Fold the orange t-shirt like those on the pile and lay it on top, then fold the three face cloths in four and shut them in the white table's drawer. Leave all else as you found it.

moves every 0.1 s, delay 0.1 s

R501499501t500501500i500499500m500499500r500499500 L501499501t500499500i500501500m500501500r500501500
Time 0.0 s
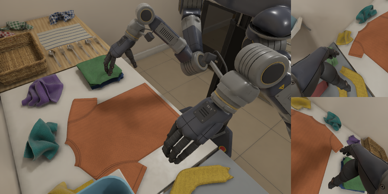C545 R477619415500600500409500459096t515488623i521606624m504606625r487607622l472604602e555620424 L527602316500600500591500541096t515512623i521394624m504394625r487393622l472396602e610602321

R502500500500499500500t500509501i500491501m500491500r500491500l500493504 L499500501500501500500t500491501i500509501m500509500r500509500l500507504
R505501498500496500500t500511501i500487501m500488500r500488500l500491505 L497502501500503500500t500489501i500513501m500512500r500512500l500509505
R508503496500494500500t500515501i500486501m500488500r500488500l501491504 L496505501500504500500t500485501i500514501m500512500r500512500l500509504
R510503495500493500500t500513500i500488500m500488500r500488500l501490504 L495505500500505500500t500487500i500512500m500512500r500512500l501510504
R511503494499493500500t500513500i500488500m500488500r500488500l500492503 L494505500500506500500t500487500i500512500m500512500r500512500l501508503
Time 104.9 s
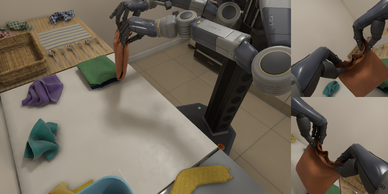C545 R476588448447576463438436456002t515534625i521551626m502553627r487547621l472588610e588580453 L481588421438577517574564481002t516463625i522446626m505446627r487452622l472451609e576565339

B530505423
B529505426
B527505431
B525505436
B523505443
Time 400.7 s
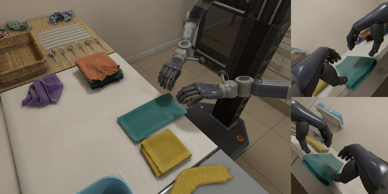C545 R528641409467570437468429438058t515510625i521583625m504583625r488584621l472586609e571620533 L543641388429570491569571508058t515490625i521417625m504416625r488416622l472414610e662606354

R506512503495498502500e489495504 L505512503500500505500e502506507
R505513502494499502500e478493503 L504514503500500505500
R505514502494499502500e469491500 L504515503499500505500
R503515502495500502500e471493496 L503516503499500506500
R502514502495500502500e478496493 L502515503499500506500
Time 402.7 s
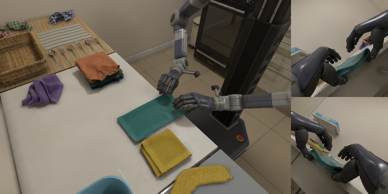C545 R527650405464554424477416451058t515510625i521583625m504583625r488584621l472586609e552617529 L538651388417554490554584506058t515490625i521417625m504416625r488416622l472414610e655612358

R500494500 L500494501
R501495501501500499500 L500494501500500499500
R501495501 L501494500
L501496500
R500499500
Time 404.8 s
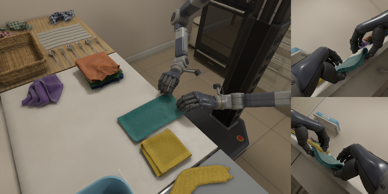C545 R528651407465556425476417449028t515524625i521567625m504567625r488568622l472568609e553616531 L540651388417556490555583506028t515476625i521433625m504432625r488432622l472429609e657611357

R502502502t500505500i500495500m500495500r500495500l500495500 L503502501t500495500i500505500m500505500r500505500l500505500
R502502502t500505500i500495500m500495500r500495500l500495500 L502502500t500495500i500505500m500505500r500505500l500505500
R501502503t500505500i500495500m500495500r500495500l500495500 L502502500t500495500i500505500m500505500r500505500l500505500
R501502503t500506500i500495500m500495500r500495500l500495500 L503502501t500495500i500505500m500505500r500505500l500505500
R501502502t500506500i500494500m500495500r500495500l500495500 Lt500494500i500505500m500506500r500505500l500505500
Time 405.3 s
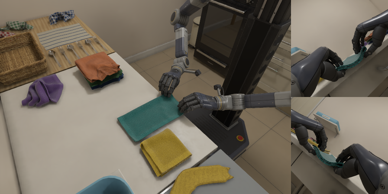C545 R528652408465556425476417449013t515531625i521560626m504560626r488560622l472560609e553615531 L541652388417556490555583506014t515469625i521441625m504440626r488440622l472437609e657611357

Rt500506500i500494500m500494500r500495500l501495500 L502500501t499494500i500505500m500506500r500505500l500505500
Rt499506500i500494500m500494500r500495500l501495500 Lt499494500i500506500m500506500r500505500l500505500
Rt499507499i500493499m500494499r500495500l500495500 Lt500493499i500507499m500506499r500506500l500505500
Rt499508499i500492498m500493499r500495500l500495500 Lt500492499i500508498m500507499r500506500l500505500
Rt500514496i500492497m500496498r500494500 L500500500t501487496i499508497m500504498r500505500l500507500
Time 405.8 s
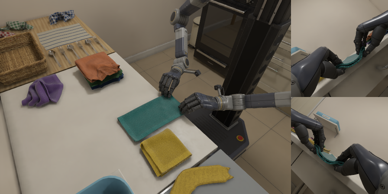C545 R528653408465556425476417449004t515535626i521555627m504553626r488553622l472553609e553615531 L542652388417556490555583506004t515465626i521445627m504447626r488448622l472444609e657611357

Rt503532487i498483493m501491495 Lt503469487i498517493m501509495
Rt506546475i497475488m501487492 Lt505454475i497526488m501513492
Rt507550470i498471485m501485491 Lt507451470i498529485m501515491
Rm502485492 Lt507452471
hold
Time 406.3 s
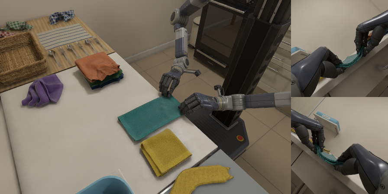C545 R528653408465556425476417449000t515537626i520553626m502552626r487547622l472549609e553615531 L542653388417556490555583506000t515462625i521446627m502448626r488452622l472451609e657611357

hold
R500495500501501499500 L500495500501500499500
R499490500502501498500 L500490499502500497500
R498488500502500497500 L499488498503500496500m498515492e509498500
R498487499503500496500 L499487498503500497500
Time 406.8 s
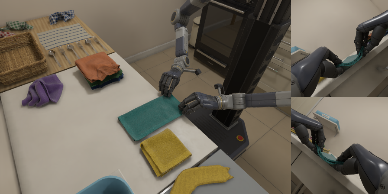C545 R528651408465558426474418448000t516538626i521553626m504553626r487547622l472549609e554615532 L542651388419558491557582507000t516461625i521446627m507448626r488453622l472451609e658610356

R497485498503501496500e503499504 L498486498503500496500
R496484498503501495500e500498502 L497485497503499495500
R495484498504501495500e503500502 L496484496503499495500
R494484498504501495500e506502500 L496483495504500495500
R493483497504500494500e499500499 L495483495504500495500
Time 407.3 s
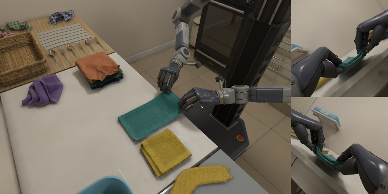C545 R526643407470565430467424444000t516538626i521553626m504553626r488547622l472549609e556615534 L540643387424565494564576512000t515461625i521446627m506448626r488453622l472451609e662609357

R492483497504501494500 L494484494504499494500
R491485496505501494500 L493485493505499493500
R489487496506502493500e452475493 L491485492505499492500
R486487494507503491500e448470487 L489486490506498491500
R484487492507503490500e447464482 L488486489506497490500
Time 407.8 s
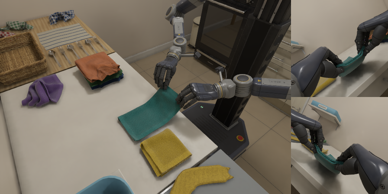C545 R522635404478574436457434438000t515538626i521553626m504553626r488547622l472549609e543609532 L536635384433574501573566519000t515461625i521446627m506448626r488453622l472451609e658604351

R482487490508503490500e449458477 L485486487506497490500
R480486489508504490500 L483487486506496489500
R478487487509504490500 L481487485506496489500
R477489486509504490500 L479488484507496489500
R477490486509504490500 L479490483507496488500
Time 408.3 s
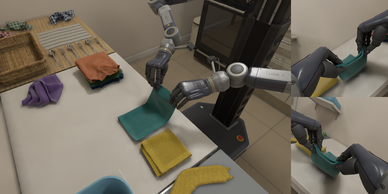C545 R513629398492585449443454432000t515538626i521553626m504553626r488547622l472549609e517587519 L528629378448585508583547530000t515461625i521446627m506448626r488453622l472451609e640584337

R477492486508504489500e478447468 L479492484507496488500e463448494
R477495486508504489500 L479494484506496489500e465450499
R478498487508504489500 L479497484506496489500
R478501488507505489500 L480500485507496488500
R478504488506505488500 L480504485507496488500
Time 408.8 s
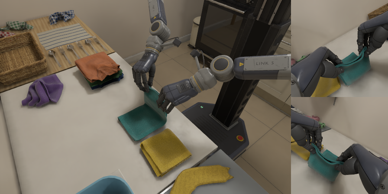C545 R502626391508592462431478431000t515538626i521553626m504553626r488547622l472549609e507560503 L516626370467593517588524540000t515462625i521446626m506448626r488453622l472451609e621559335

R478507488506505488500 L480506485506496489500
R478507488506505489500e502484468 L480507484505496489500
R480508489505505490500e501505478 L481508485505496489500e476502512
R482511490505505490500 L483509487506496489500e481520508
R485512491506504490500 L487512490506497489500
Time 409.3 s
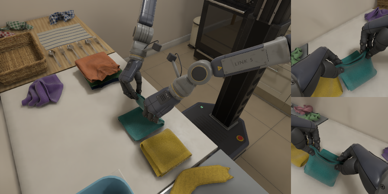C545 R492630384526592470423501436000t515538626i521553626m504553626r488547622l472549609e507549487 L505630363486595527588500548000t515462625i521446626m506448626r488453622l472451609e604546342

R487511493506503490500 L488511491505498491500
R488512494505503491500 L490512492504498492500
R490512494504502493500 L491512493504498492500
R491512495504502494500 L492513494504499493500
R491512495504502495500 L493513494503499494500
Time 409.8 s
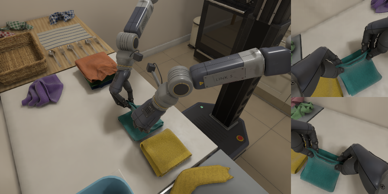C545 R485636379541588476422520441000t515538626i521553626m504553626r488547622l472549609e508562479 L499636358501593536584480551000t515462625i521446626m506448626r488453622l472451609e596558347

R492513495504502495500 L494512494502499494500
R494512496504502495500 L494511495502499494500
R494511497503501496500 L495511496502499495500
R495510498503501496500 L496510497502499496500
R496509499503501496500 L497509497502499497500
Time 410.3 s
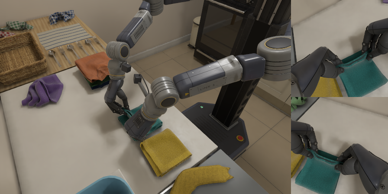C545 R480643376549585481423532445000t515538626i521553626m504553626r488547622l472549609e512570468 L495643355511590541580468550000t515462625i521446626m506448626r488453622l472451609e586568357

R498507499502501497500 L499508498501500497500
R500504500 L501504500501500498500
hold
hold
hold
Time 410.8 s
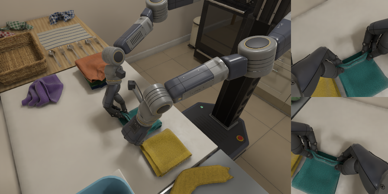C545 R479647375553583483424537447000t515538626i521553626m504553626r488547622l472549609e515574461 L493647354514589544578463550000t515462625i521446626m506448626r488453622l473451609e580572366

hold
Rt507548471i497473486 Lt507454472i497528486
Rt505536481i498482491m500492494r499505500l499505501 Lt505466482i498518491m499507495r499495500l499495501
Rt502509495i500502498m500506498r500511500l498515501 Lt502492495i500497499m498493498r500489500l498487501
Rt500489499i499515500m500513499r500520500l499518501 Lt500512499i499489498m499485499r499480500l499481500
Rt500485499i499519500m500515499r500516500l501518500 Lt500517500i498483500m500485499r500484500
Rt500482500i498515499m500514500r501509499l502510499 Lt500519501i497485499m500487500r500488500l501491499
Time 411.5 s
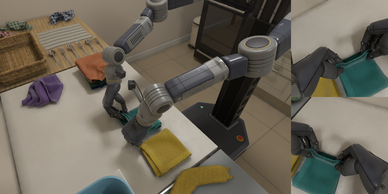C545 R479647375553583483424537447005t515538624i522558626m504559625r487557622l471561610e515574461 L493647354514589544578463550005t515461623i523442626m504441625r487442622l471440610e580572366

Rt500491500i499506499m500506500r500506500l501505499 Lt500509501i499492500m500495500l501494499
Rt500498500i500500499 Lt500502500i499499499l501496500
Ri500498500m500499500r500503500 Li500502500m500501500
Lt500498500m500501500
hold
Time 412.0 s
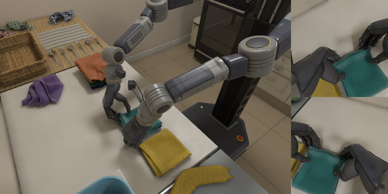C545 R479647375552583483424537447031t515524624i521570625m504570625r488570621l472572609e515574461 L493647354514589544578463550032t515476624i521430625m504430625r487430622l473428609e580572366

hold
hold
hold
L503498501
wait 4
R502498501
hold
R502498502
hold
hold
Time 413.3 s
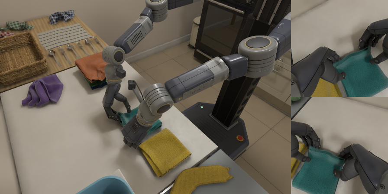C545 R479647375553583483424537447031t515524624i521570625m504570625r488570621l472572609e515573462 L493647354514589544578463550030t515476624i521430625m504430625r487430622l473428609e580572366

R502499501
hold
R500497500 L502496500
R498494500 L501492498
R497492500 L501490497
R497491501 L502489497
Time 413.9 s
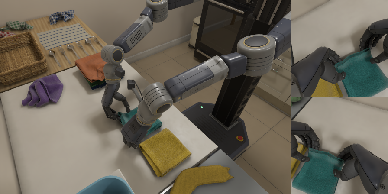C545 R478645375552583483424537447031t515524624i521570625m504570625r488570621l472572609e515573461 L492645353514589544578463550030t515476624i521430625m504430625r487430622l473428609e579572367

R497490502 L502488497
R497489503 L503487497
R497488504 L503488498
R497487505 L503489498
R499487506499498502500e495491506 L502489500499502501500
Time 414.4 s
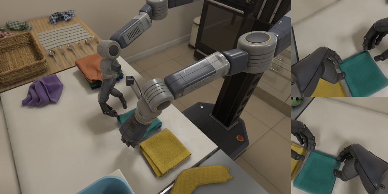C545 R475640376552583483424537447031t515524624i521570625m504570625r488570621l472572609e515571460 L492639351514589544578463550030t515475624i521430625m504430625r487430622l473428609e579569367

R500486508499496504500 L502489501497504502500
R501484510498494506500 L503490502495507504500
R502484511497492507500 L504491504495509505500e515489480
R503483514497491508500e491490525 L505490506495509506500e514488481
R506483517497491508500e492487529 L506490507494510506500
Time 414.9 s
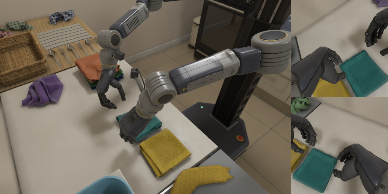C545 R475633381546588485427528438031t515524624i521570625m504570625r488570621l472572609e510565470 L492635351514592536586471543030t515475624i521430625m504430625r487430622l473428609e583564360

R507482520496491508500e493486533 L505489509494510506500
R509483523496491508500 L507492510494510506500
R510482526497491508500 L507492511494510506500
R511482527497490508500 L507492512494510506500
R513482529497490508500 L508493513495510506500
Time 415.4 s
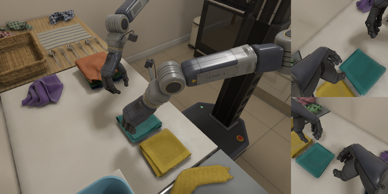C545 R478623393533593486435512425031t515524624i521570625m504570625r488570621l472572609e506557490 L495630355508597522595486527030t515475624i521430625m504430625r487430622l473428609e592558350

R514482531497491508500 L509493514495510505500
R515482532497491508500e505489537 L510494515494509505500
R516483533497492507500e508489538 L510495516495509505500
R516484533497492506500e510493537 L510496517495509505500
R516485533498492506500 L510497516495508505500
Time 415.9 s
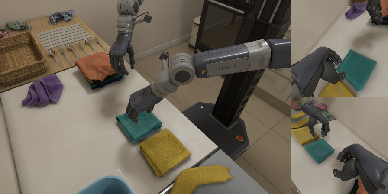C545 R484615408522597486447499415031t515524624i521570625m504570625r488570621l472572609e509550512 L499627362502599512599497512030t515475624i521430625m504430625r487430622l473428609e598553346

R516485532498493506500 L510497516496507504500
R516486531498493506500 L510497516496507504500
R516486529498494505500 L509498516496507504500e502490500
R515488528498494504500 L509498515497506504500
R514490526498495504500e518501527 L508499514497505503500
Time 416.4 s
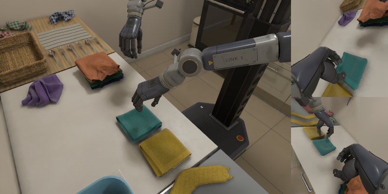C545 R493606427512598483460489409031t515524624i521570625m504570625r488570621l472572609e518549533 L504626371494600503600506496030t515475624i521430625m504430625r487430622l473428609e602548344

R512491522499496504500 L507500512497505502500
R508494513500497502500 L505499508
R504498504
hold
hold
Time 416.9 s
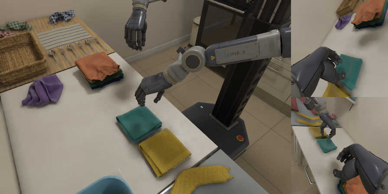C545 R497603435508598482466486407031t515524624i521570625m504570625r488570621l472572609e525549542 L506626376492600500599509491030t515475624i521430625m504430625r487430622l473428609e602545344

hold
L502499501500500501500
hold
R501499499
hold
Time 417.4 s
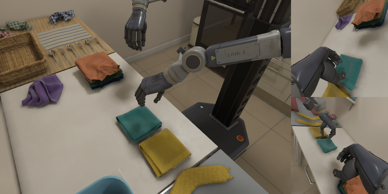C545 R497604435508598482466486407031t515524624i521570625m504570625r488570621l472572609e525549542 L506626376491600501599509491030t515475624i521430625m504430625r487430622l473428609e602545344

hold
L501500500
hold
B502498500
B506494500
B512487500
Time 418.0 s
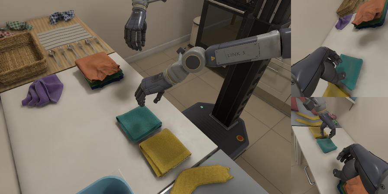C545 R497603435508598483466486407031t515524624i521570625m504570625r488570621l472572609e524549542 L505626376491600501599509491030t515475624i521430625m504430625r487430622l473428609e602545344

B518480500
B525473500
B530466500
B535461500
B539457500
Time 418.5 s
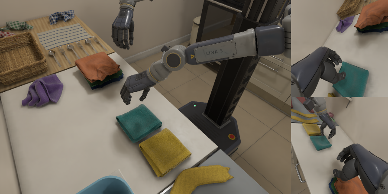C545 R481603438508598483466486407031t515524624i521570625m504570625r488570621l472572609e508549545 L489626379491600501599509491030t515475624i521430625m504430625r487430622l473428609e586546348

B542454500
B543452500
B544451500
B545451500
B544451500
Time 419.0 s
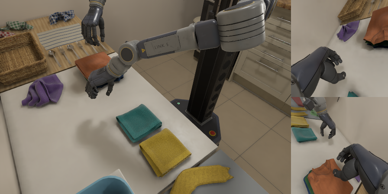C545 R447604446508598483466486407031t515524624i521570625m504570625r488570621l472572609e474549554 L455626387491600501599509491030t515475624i521430625m504430625r487430622l473428609e552545356

B542453500
B539456500
B536460500
B532465500
B526471500
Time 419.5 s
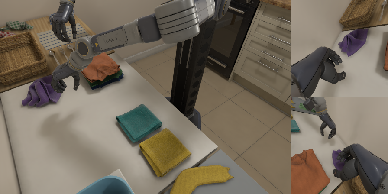C545 R413604454509598482466486407031t515524624i521570625m504570625r488570621l472572609e441549561 L422626395491600501599509491030t515475624i521430625m504430625r487430622l473428609e519545363

B520478500
B514485500
B508491500
hold
hold
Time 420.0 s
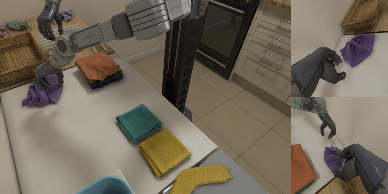C545 R399604457509598482466486407031t515524624i521570625m504570625r488570621l472572609e427549565 L408626398491600501599509491030t515475624i521430625m504430625r487430622l473428609e505545366

hold
hold
hold
hold
hold
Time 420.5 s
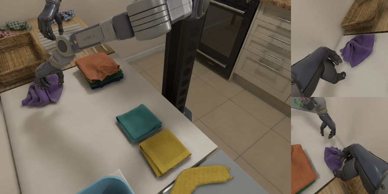C545 R399603457508598483466486407031t515524624i521570625m504570625r488570621l472572609e427549565 L408626398491600501599509491030t515475624i521430625m504430625r487430622l473428609e504545367

hold
hold
hold
L499503501500502499500t500505500i500495500m500495500r500495500l500495500
L496508503499504498500
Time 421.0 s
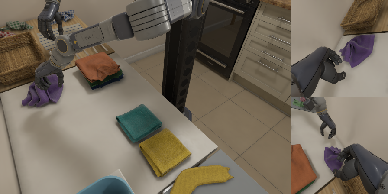C545 R399603457508598482466486407031t515524624i521570625m504570625r488570621l472572609e427549565 L408626398491600501599509491030t515475624i521430625m504430625r487430622l473428609e504545367

L494511504499506497500
L493513504499507496500
L492515504499509495500
L491517504498510494500
L492518505498511494500
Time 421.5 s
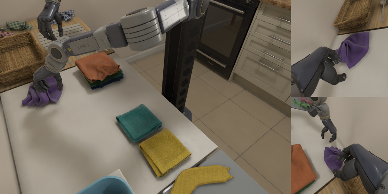C545 R399604457508598483466486407031t515524624i521570625m504570625r488570621l472572609e427549565 L404633400498600500598502479040t515480624i521425625m504426625r487426622l473423609e500555369

L492518505498512494500
L494518504498512494500
L496518503498512494500
L499516502498509495500e487512516
L500514501499505498500e492508511
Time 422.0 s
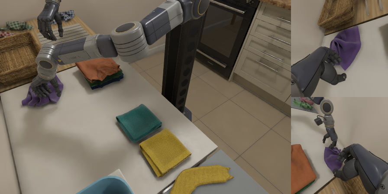C545 R399604457508598483466486407031t515524624i521570625m504570625r488570621l472572609e427549565 L400643402510599495590489458040t515480624i521425625m504425625r487426622l473423609e491567377

L501512500
L501511500500500500500
L501510499
L501507499
L502505500
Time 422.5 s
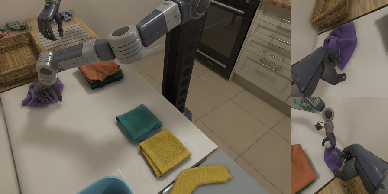C545 R399604457508598483466486407031t515524624i521570625m504570625r488570621l472572609e427549565 L400650402512599494588486454040t515480624i521425625m504426625r487425622l473423609e488572381

L502504500
hold
Li501500500m500499501
hold
hold
L506501494
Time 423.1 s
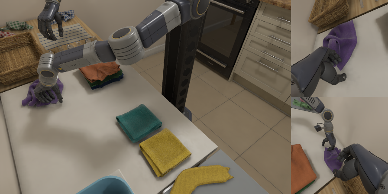C545 R399603457508598482466486407031t515524624i521570625m504570625r488570621l472572609e427549565 L400652402512599494588487454039t515480624i521426625m504427625r487426622l473423609e488573381

L509501488m499498502
L512502482
L514502479
L516502477e511499489
L517502475i499500501
